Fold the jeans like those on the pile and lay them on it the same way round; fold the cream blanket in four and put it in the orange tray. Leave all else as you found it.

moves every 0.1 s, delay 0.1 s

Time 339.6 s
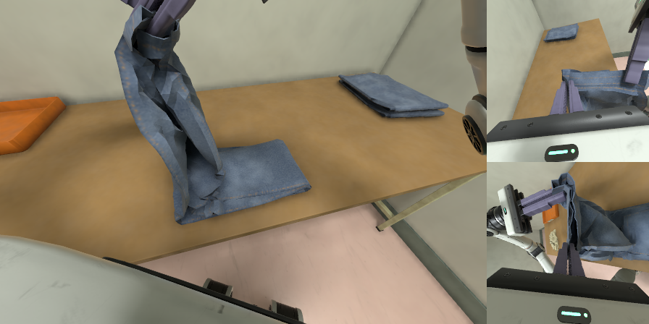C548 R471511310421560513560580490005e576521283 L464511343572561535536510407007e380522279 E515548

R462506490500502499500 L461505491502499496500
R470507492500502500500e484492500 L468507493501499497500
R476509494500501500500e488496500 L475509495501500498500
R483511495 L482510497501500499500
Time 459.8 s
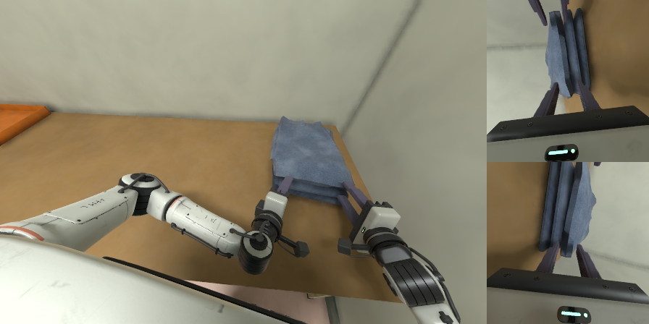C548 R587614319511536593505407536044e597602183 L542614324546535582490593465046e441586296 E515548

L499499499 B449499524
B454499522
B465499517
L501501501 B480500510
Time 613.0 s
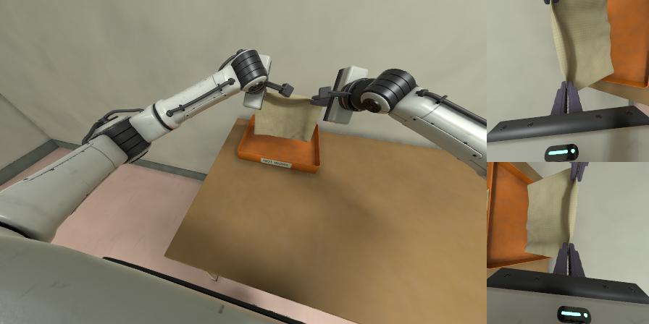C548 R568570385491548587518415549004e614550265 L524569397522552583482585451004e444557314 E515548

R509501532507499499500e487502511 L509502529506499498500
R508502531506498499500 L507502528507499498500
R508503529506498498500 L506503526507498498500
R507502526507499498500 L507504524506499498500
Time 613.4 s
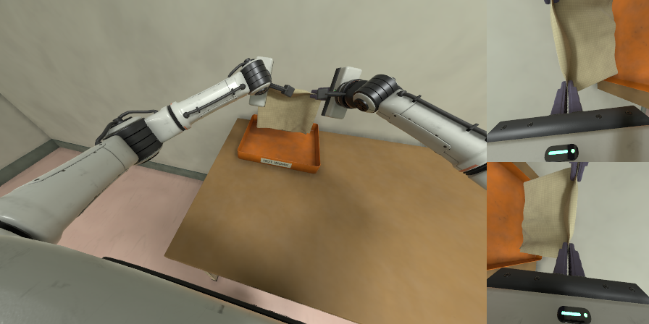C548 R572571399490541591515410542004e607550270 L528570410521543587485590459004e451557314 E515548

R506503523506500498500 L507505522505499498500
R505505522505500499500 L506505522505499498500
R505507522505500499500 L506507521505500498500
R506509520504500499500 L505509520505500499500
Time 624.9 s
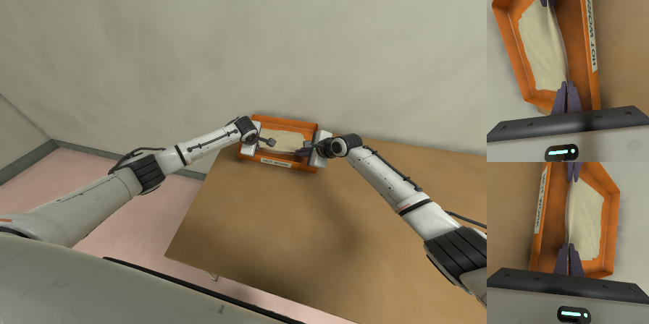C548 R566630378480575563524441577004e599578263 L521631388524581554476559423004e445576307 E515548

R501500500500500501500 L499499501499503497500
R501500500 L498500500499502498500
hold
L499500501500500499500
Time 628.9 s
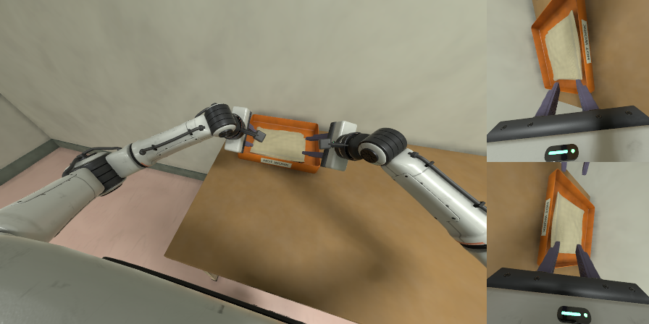C548 R564600358481566573521430568041e617575248 L513600370532571563479570432042e422573304 E515548

R505481479 L485481485
R507482478499500500522 L483483485499500500521
R510484477 L481484484
R512485476500500500521 L478484484500500501521
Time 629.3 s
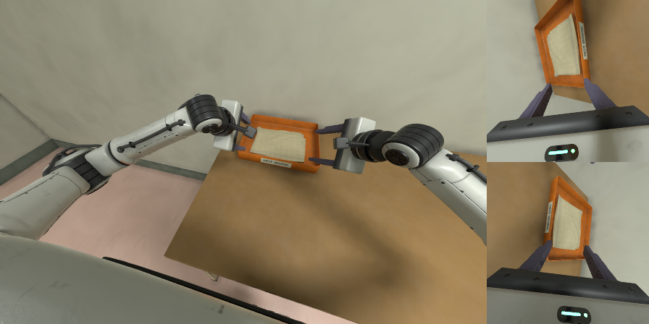C548 R567592348481566573522430568083e623572242 L505592363532571563479570431083e415570303 E515548

R515486475 L476486485
R516487474499500501517 L474487486500500500518
R516489475 L474490486e473487488
R515492477500499500508 L476492487499500500507
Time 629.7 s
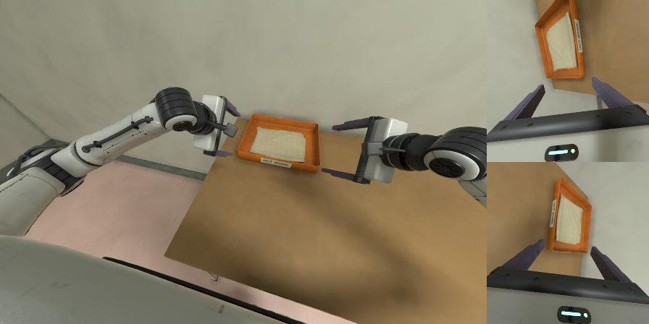C548 R574586337481566573522431568120e630567231 L494587356532571563479570432120e404565299 E515548

R512495482 L481495490
R509497488 L487497493
R505499494 L493498497
R502500498
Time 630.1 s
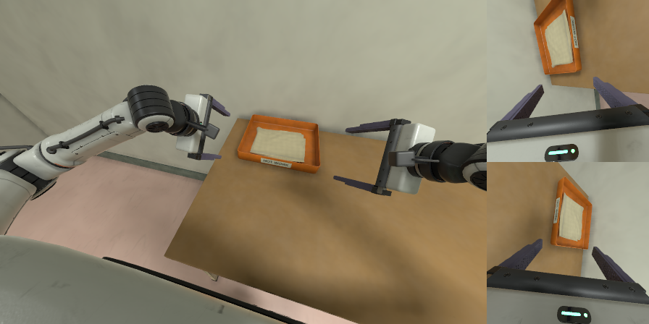C548 R578585331481566573522430568128e633564224 L488585353532571562479570431128e398563295 E515548

R501500500
hold
hold
hold
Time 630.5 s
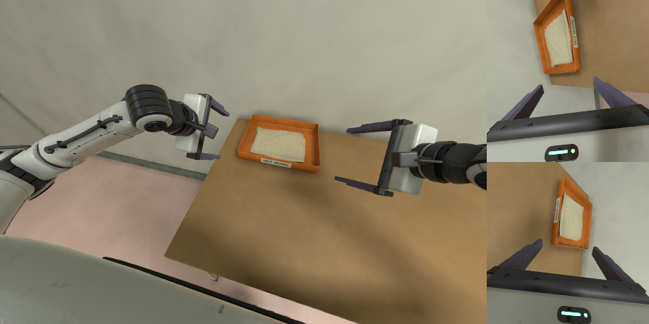C548 R578585331481566573522430569128e633563224 L488585353532572562479569431128e398563295 E515548

hold
hold
hold
hold
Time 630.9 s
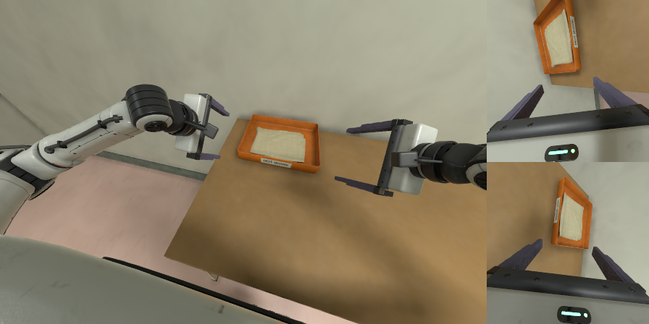C548 R578585331481566573522430569128e633563224 L488585353532572562479569431128e398563295 E515548

done
